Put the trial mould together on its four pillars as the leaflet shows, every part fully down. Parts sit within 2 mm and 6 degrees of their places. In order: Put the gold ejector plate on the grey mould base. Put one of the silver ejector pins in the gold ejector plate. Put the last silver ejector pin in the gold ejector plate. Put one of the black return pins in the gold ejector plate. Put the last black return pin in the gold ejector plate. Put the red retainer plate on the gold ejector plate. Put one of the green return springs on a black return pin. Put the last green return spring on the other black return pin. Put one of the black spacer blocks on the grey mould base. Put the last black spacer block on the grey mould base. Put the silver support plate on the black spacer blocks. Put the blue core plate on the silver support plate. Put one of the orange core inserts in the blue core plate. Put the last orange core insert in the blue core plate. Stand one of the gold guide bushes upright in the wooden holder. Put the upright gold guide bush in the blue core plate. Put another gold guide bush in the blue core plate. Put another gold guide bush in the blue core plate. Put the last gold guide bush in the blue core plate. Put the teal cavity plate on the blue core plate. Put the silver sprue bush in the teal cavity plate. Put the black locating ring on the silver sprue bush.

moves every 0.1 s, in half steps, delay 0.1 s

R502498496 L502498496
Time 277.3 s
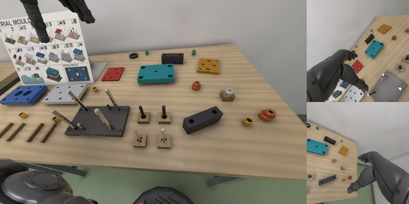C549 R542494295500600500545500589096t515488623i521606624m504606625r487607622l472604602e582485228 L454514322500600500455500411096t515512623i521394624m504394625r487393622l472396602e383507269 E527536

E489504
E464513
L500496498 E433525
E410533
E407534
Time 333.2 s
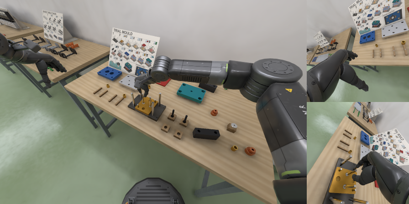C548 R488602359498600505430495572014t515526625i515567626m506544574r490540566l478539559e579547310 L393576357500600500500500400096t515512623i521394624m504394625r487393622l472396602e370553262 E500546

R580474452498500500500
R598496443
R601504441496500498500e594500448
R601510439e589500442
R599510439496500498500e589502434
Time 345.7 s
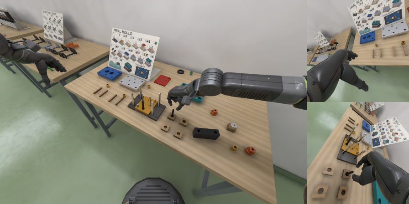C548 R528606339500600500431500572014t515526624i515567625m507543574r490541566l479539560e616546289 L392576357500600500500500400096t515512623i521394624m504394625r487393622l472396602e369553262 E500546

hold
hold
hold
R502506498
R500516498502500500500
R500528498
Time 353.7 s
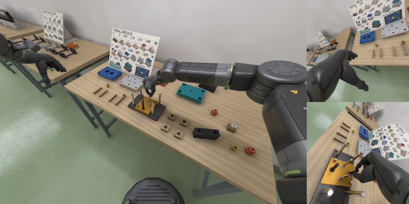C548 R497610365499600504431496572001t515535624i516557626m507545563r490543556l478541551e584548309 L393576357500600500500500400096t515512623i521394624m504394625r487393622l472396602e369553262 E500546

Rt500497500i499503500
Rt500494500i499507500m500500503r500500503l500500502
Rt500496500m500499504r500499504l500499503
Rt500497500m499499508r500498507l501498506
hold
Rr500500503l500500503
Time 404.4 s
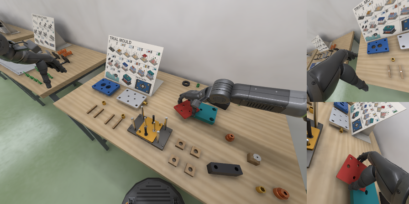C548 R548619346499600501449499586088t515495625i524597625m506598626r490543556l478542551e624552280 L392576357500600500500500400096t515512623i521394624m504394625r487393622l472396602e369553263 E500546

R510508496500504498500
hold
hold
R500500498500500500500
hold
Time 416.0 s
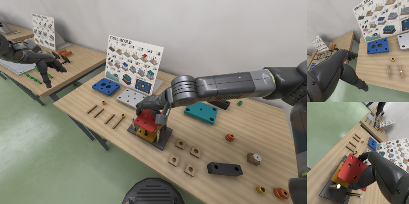C548 R498602318498600501414498551088t515496625i523599625m506599625r491540559l476557596e599543302 L392576357500600500500500400096t515512623i521394624m504394625r487393622l472396602e369553263 E500546

R500500498506498494500
R500500496
R500504496504500496500
R502510496
R502514496
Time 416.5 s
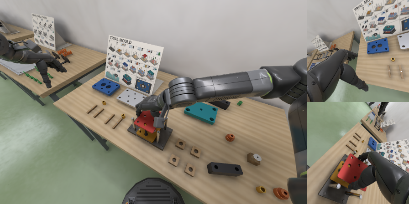C548 R498603318502600504413499550088t515496625i523599625m506599625r491540559l476557596e597543303 L392576357500600500500500400096t515512623i521394624m504394625r487393622l472396602e370553263 E500546

R502516498
R502520498
R502526498
R502528498
R502528498
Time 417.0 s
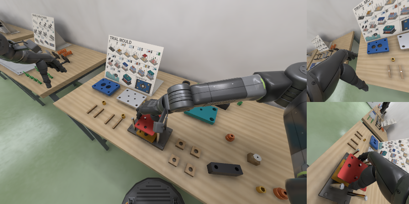C548 R498609318502600504413499550088t515496625i523599625m506599625r491540559l476557596e596546304 L392576357500600500500500400096t515512623i521394624m504394625r487393622l472396602e369553263 E500546

R502530498e494514504
R502530498
R502530498
R502528498
R502526498
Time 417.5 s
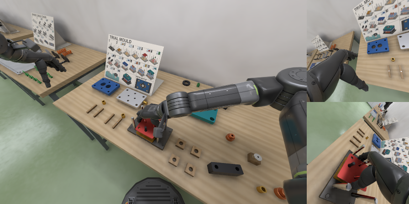C548 R498615318502600504413499550088t515496625i523599625m506599625r491540559l476557596e596550304 L392576357500600500500500400096t515512623i521394624m504394625r487393622l472396602e370553262 E500546

R502522498
hold
R502502498
hold
hold
hold
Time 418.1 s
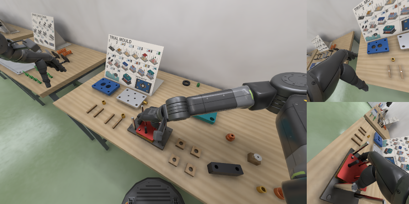C548 R498620318502600504413499550088t515496625i523599625m506599625r491540559l476557596e595554304 L392576357500600500500500400096t515512623i521394624m504394625r487393622l472396602e370553263 E500546

R502500498
R502504500
R502506500
R502504498
R502502498
hold
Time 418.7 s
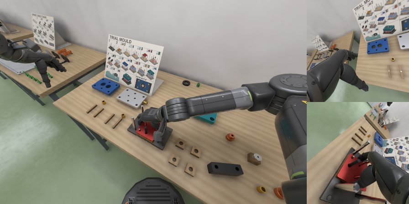C548 R498622318502600504413499550088t515496625i524599625m506599625r491540559l476557596e595555304 L392576357500600500500500400096t515512623i521394624m504394625r487393622l472396602e370553263 E500546

hold
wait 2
Rt496495499i499497501m500507499l500502502
Rt496498500i499496502m500510499
Rt496501500
Rt497499499l500502502
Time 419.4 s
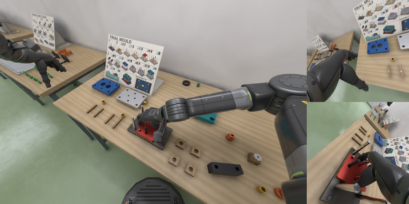C548 R498622318502600504413499550095t512492624i523599626m506606625r491540559l476559598e595555304 L393576357500600500500500400096t515512623i521394624m504394625r487393622l472396602e370553263 E500546

Rt498496498i500499500m500499500
Rt499499500i500503500m500497501l500502502
R504500498t501499500i500505499l500502502
Rt501499500
Ri500503499l500502502
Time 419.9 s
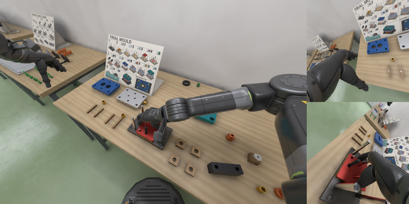C548 R498622318502600504413499550096t511491623i523603625m506606625r491540559l476562601e595555304 L393576357500600500500500400096t515512623i521394624m504394625r487393622l472396602e370553263 E500546

R500498498i499502499m499500500l500502502
Rt500499500m498501500l500502501
Rt500499500i498500500l500502501
Ri499498501l500502501
R502492498t504509501i502490501m502494500r500500507l503476479
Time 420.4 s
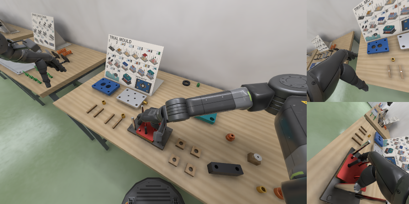C548 R498622318502600504413499550096t511489623i522606624m505606625r491540559l476565603e595555304 L392576357500600500500500400096t515512623i521394624m504394625r487393622l472396602e370553263 E500546

R502484498t504511501i502486501m502488500l503474456
R502462498t503511501i502488500m502488500
R506438492t501501501i500504500m500488500l502493474
R508408496m500488500e508436492
R508390502500502500500t500495500i500507500m500488500
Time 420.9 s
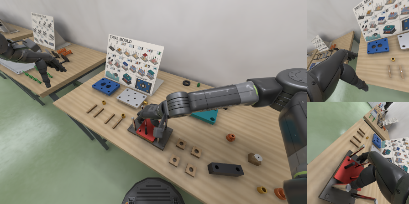C548 R498613318502600504413500550083t515496624i524597626m506591625r491540566l479539560e596551304 L393576357500600500500500400096t515512623i521394624m504394625r487393622l472396602e370553262 E500546

R521392517500506500500m500488500
R542412538500514500500m500488500
R565442561500522502500t500514502i500493501m500497499r499500499l500500499
R580478574498528502500t500502500i500498500m500499500r499500500l500500499
R588504580498530502500t500505499i500494499m500497500l501500500e539508470
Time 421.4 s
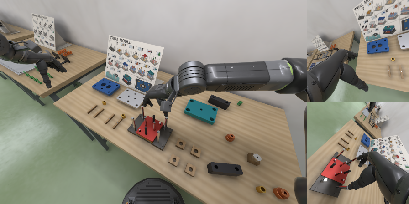C548 R505594325502600505418499557076t515496625i524599626m506575625r490540566l479539560e602538299 L392576357500600500500500400096t515512623i521394624m504394625r487393622l472396602e370553263 E500546

R588518582498530500500t500506498i500492499r500500501l500500501
R586520580500528500500t500509499i500490499m500497500
R586522578500528500500t500512500i500488500
R586522580502530502500t500513500i500487500
R588522580500530502500t500513500i500487500
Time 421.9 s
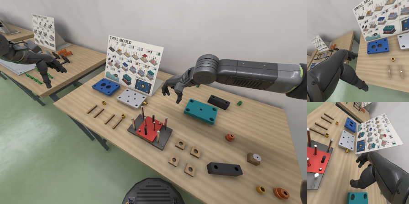C548 R526598348502600502436499577053t515510624i524583625m506572625r490540566l478539560e611542293 L392576357500600500500500400096t515512623i521394624m504394625r487393622l472396602e369553263 E500546

R588522580500530500500i500497500m500496499r500500499l501500499e506510496
R588520580500528500500t501519496i499492499m500490497r500500497l501500497e504510498
R588522580502528500500t500501500i500497500m500501500r500501500l501500500e498512504
R586522578500530502500t500504500i500496500m500500501r500501500l501500500e494516508
R586520580502530502500t499493502i501501501m500506502r500500502l500500501e489512513
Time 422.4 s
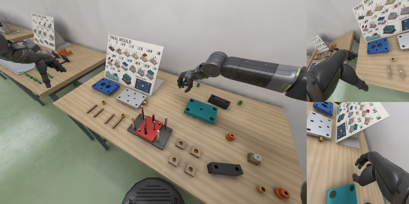C548 R547603369501600501457499590028t516526623i523571625m506568624r490540565l479539559e613545291 L392576357500600500500500400096t515512623i521394624m504394625r487393622l472396602e369553262 E500546

R586520580502530500500r500500501
R586522580500530500500i500501500
R586522580500530500500
R586522580500528500500
R584520580502528500500
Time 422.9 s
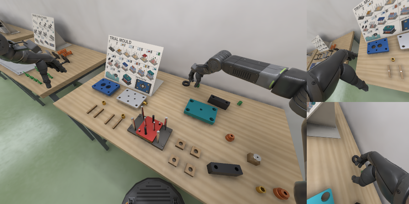C548 R567610390501600500481500598035t515522624i524572625m506572625r490540566l479539559e608550296 L392576357500600500500500400096t515512623i521394624m504394625r487393622l472396602e369553262 E500546

R577524573502526500500
R563528559502522500500
R544530540502516500500
R521524521
R508516506
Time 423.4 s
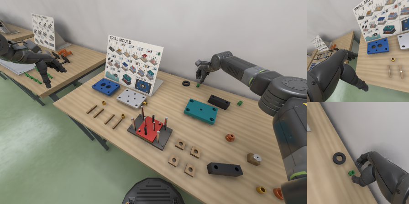C548 R582617405500600500499500600035t515522624i524573625m506572625r490540566l479539559e596557304 L392576357500600500500500400096t515512623i521394624m504394625r487393622l472396602e369553262 E500546

hold
hold
R500498498
hold
hold
hold
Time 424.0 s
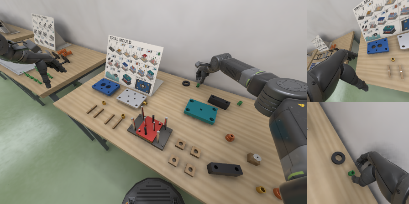C548 R582618406500600501499499600035t515522624i524573625m506572625r490540566l479539559e594559305 L392576357500600500500500400096t515512623i521394624m504394625r487393622l472396602e369553262 E500546

R502506496
R502516494500502500500
R502528494
R502534496498502502500
R502532496
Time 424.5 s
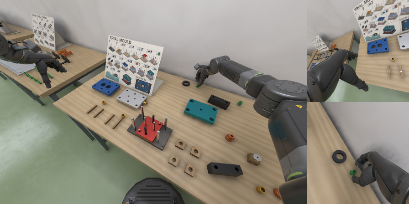C548 R582622406500600501500499600035t515522624i524573625m506572625r490540566l479539559e594560304 L392576357500600500500500400096t515512623i521394624m504394625r487393622l472396602e369553262 E500546

R502522498
R500508498
hold
hold
hold
hold
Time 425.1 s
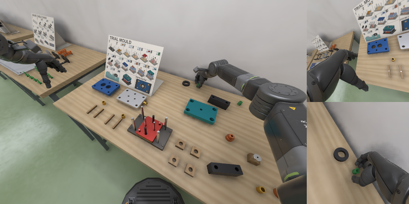C548 R582626405500600500501500600035t515522624i524573625m506572625r490540566l479539559e592563305 L392576357500600500500500400096t515512623i521394624m504394625r487393622l472396602e369553262 E500546

Rt500506500i500495500m500495500
hold
Ri500495500m500495500
Rt500505500i500495500m500495500
Rt500504500i500495500m500495500
Rt500504500i500495500m500495500
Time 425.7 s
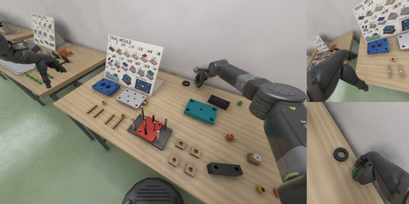C548 R582626405500600500501500600021t515529624i524565625m506565625r490540566l479539559e592563305 L392576357500600500500500400096t515512623i521394624m504394625r487393622l472396602e369553262 E500546

Rt500504500i500495500m500495500
Rt500504500i500495500m500495500
Rt500499500i500495500m500499500
Rt500499500i500494500
Rt500506498i499499499m500497498r500500499
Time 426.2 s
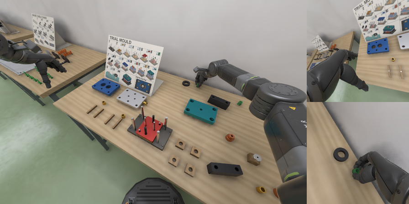C548 R582626405500600500501500600014t515530625i524559626m506561626r490540566l479539559e592563305 L392576357500600500500500400096t515512623i521394624m504394625r487393622l472396602e369553262 E500546

Rt501512497i499499499m500495498r500500497l500500498
Rt501512497l501500497
Rt501510498i500497499r500500497
Rt500508498m500494498r500500497l501501497
Rr500500497
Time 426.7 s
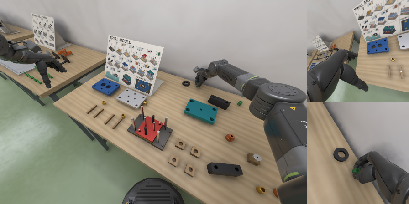C548 R582626405500600500501500600012t516533624i524559626m506561626r490540563l479539557e592563305 L392576357500600500500500400096t515512623i521394624m504394625r487393622l472396602e369553262 E500546

Rr500500497l500500498
Ri499496499r500500497l500500498
hold
Rt500509498r500501498l500501498
R502490498e500488500
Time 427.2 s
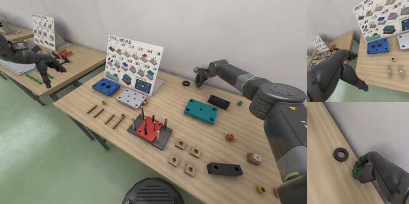C548 R582626405500600500501500600012t515533625i524559626m507560626r490540559l479540553e592563305 L392576357500600500500500400096t515512623i521394624m504394625r487393622l472396602e369553262 E500546

R498478494
R487458485502496500500t500510497r500501498l500501499
R471444469500492500500
R450450448500486500500
R431464431500480500500t501510497i499496498r499501499
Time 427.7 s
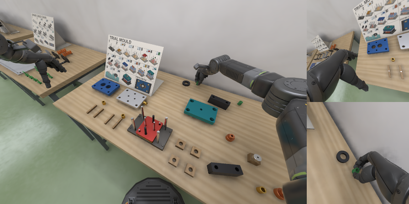C548 R578618401500600500497500600011t515533625i524559626m507560626r490542556l478542551e597557303 L392576357500600500500500400096t515512623i521394624m504394625r487393622l472396602e369553262 E500546

R420476424500478500500t501511496i499495498m499493497
R416476420500476500500e535472474
R416478420498476500500r500501500
R416478420498476500500
R416478420498476500500
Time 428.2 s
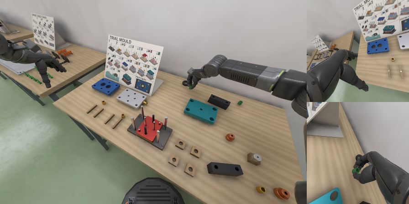C548 R559612383500600501478500598011t515534624i524559625m506560626r490543556l478542551e608549295 L392576357500600500500500400096t515512623i521394624m504394625r487393622l472396602e369553262 E500546

R416476420500476500500
R416478422500476502500e506486494
R416478422498476502500e500482498
R418478422498478500500e496484502
R416476422500478500500e490482506
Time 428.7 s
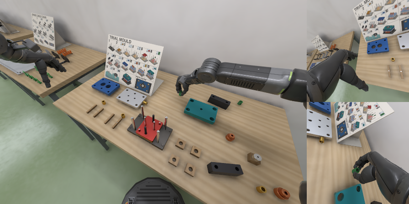C548 R539607363500600500459500591011t515534624i524559625m506560626r490543556l478542551e611546293 L392576357500600500500500400096t515512623i521394624m504394625r487393622l472396602e369553262 E500546

R416480422500476500500
R416476422500476500500
R416480420498476500500t501509498m500494498
R418476422498478500500t501508498i499496499m500495498
R418476422498476500500t501507498
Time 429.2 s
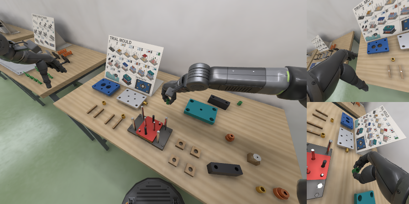C548 R519603343501600501442500582011t515533624i524559625m506560626r490543556l478542551e608543296 L392576357500600500500500400096t515512623i521394624m504394625r487393622l472396602e369553263 E500546

R423480425500478500500t501509498e463480526
R433492435500480502500t500508498e463486524
R447506446500486502500
R471514469500492500500
R489516486500496500500
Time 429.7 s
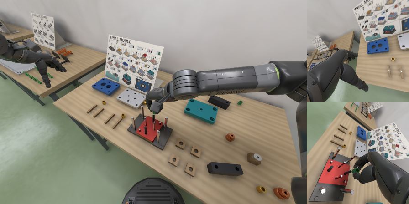C548 R503600327500600501430500571011t515533624i524559625m506560626r490543556l478542551e599539301 L392576357500600500500500400096t515512623i521394624m504394625r487393622l472396602e370553263 E500546

hold
R502504498
hold
R502498498
hold
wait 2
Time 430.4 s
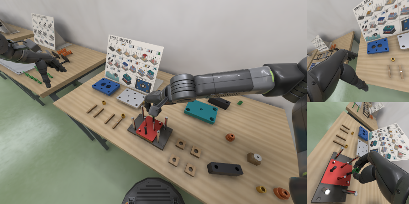C548 R502603326501600501429500571011t515533624i524559625m506560626r490543556l478542551e598541302 L392576357500600500500500400096t515512623i521394624m504394625r487393622l472396602e370553263 E500546

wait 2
R504496498498500502500
hold
R504502498498500502500
R504512496498500502500
R504520498
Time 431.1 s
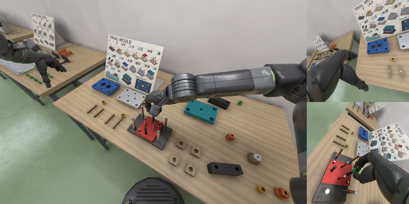C548 R502603326499600499429500571011t515533624i524559625m506560626r490543556l478542551e598541302 L392576357500600500500500400096t515512623i521394624m504394625r487393622l472396602e369553263 E500546

R502526498
R502534498
R502540498
R502542498
R502538498
